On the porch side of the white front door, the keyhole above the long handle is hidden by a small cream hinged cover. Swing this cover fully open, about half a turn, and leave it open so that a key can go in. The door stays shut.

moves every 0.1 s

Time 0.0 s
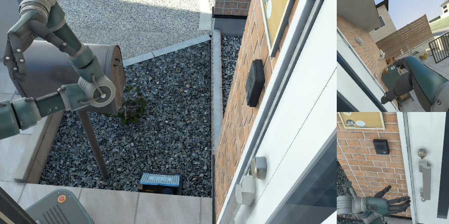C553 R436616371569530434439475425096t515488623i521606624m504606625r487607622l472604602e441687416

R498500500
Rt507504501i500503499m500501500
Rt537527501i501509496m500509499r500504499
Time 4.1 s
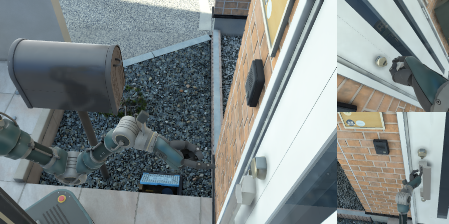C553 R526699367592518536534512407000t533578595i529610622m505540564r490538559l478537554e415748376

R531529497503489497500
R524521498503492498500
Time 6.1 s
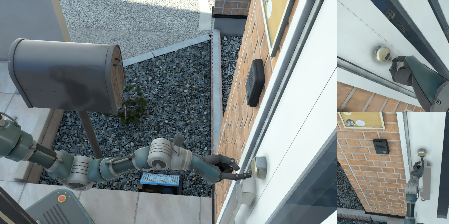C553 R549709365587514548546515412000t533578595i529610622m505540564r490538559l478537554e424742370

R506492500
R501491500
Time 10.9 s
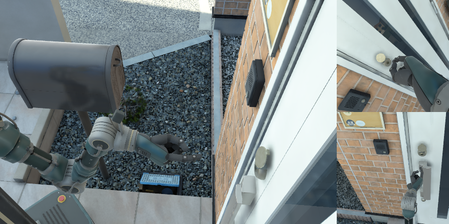C553 R511684366587514548546514413000t533578595i528610621m505540564r490538559l478537554e417747369

hold
hold
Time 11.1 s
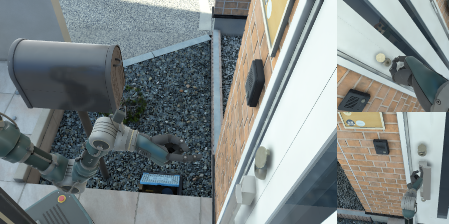C553 R511684366587514548546514413000t533578595i528610621m505540564r490538559l478537554e417747369

hold
hold
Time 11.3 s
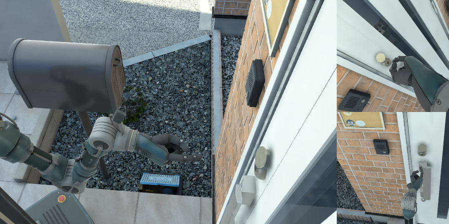C553 R511684366587514548546514413000t533578595i528610621m505540564r490538559l478537554e417747369

hold
hold
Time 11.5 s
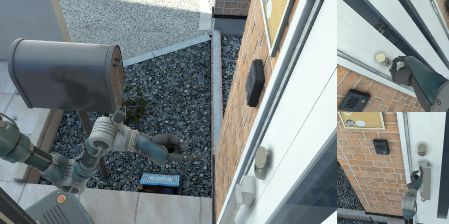C553 R511684366587514548546514413000t533578595i528610621m505540564r490538559l478537554e417747369

hold
hold
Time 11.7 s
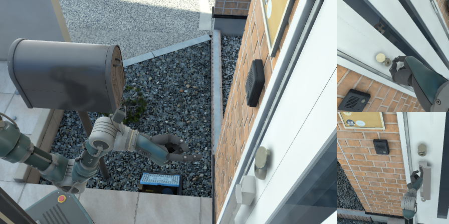C553 R511684366587514548546514413000t533578595i528610621m505540564r490538559l478537554e417747369

done
